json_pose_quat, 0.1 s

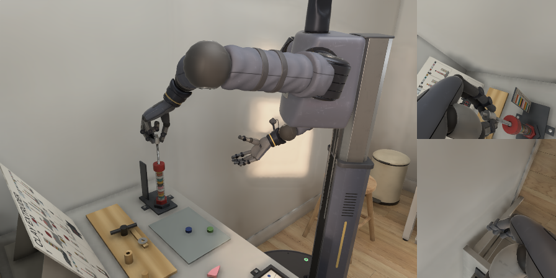R 272 -201 96, 94 32 12, 20 -25 -95, 96, tips 15 -12 123, 21 106 124, 4 106 125, -13 107 122, -28 104 102. L 532 115 259, 0 0 -100, -100 -8 0, 10, tips 15 -34 124, 23 -58 126, 6 -60 125, -10 -40 60, -21 -40 54. Base. Camera 279 1027 638, 9 -92 -38, -100 -10 0
{"right": {"position": [0.272, -0.201, 0.096], "rotation": [0.534, -0.593, 0.302, -0.522], "gripper": 0.096, "thumb": [0.015, -0.012, 0.123], "index": [0.021, 0.106, 0.124], "middle": [0.004, 0.106, 0.125], "ring": [-0.013, 0.107, 0.122], "little": [-0.028, 0.104, 0.102]}, "left": {"position": [0.532, 0.115, 0.259], "rotation": [0.000, 0.735, -0.678, -0.003], "gripper": 0.010, "thumb": [0.015, -0.034, 0.124], "index": [0.023, -0.058, 0.126], "middle": [0.006, -0.060, 0.125], "ring": [-0.010, -0.040, 0.060], "little": [-0.021, -0.040, 0.054]}, "base": [0.000, 0.000, 0.000]}

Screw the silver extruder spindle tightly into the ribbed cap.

{"left": {"position": [0.532, 0.114, 0.258], "rotation": [0.001, 0.569, -0.822, 0.001], "gripper": 0.000, "thumb": [0.016, -0.048, 0.120], "index": [0.022, -0.050, 0.123], "middle": [0.005, -0.053, 0.122], "ring": [-0.010, -0.040, 0.059], "little": [-0.021, -0.040, 0.053]}}
